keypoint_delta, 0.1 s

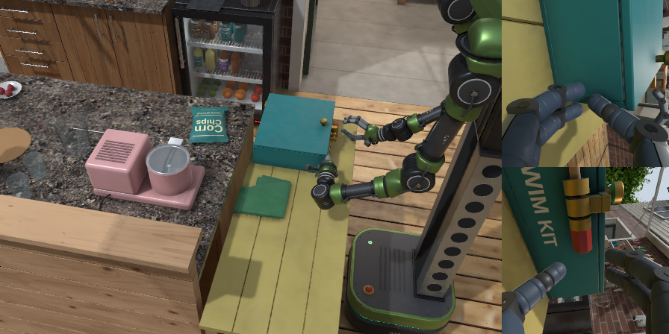R 401 1394 1604, -91 -5 41, 4 -100 -2, 40, tips 0 -29 145, 12 28 146, -12 28 147. L 279 1402 1375, 2 56 83, 33 -79 52, 3, tips 0 11 145, 12 -9 147, -12 -9 146. Base. Camera 1472, 0 72 70, 100 1 0

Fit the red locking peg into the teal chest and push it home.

R502500507492505480493496481t500500499i500500500m500500500 L499499501502497502500504498t500500500i500500501m500500501 B500500500
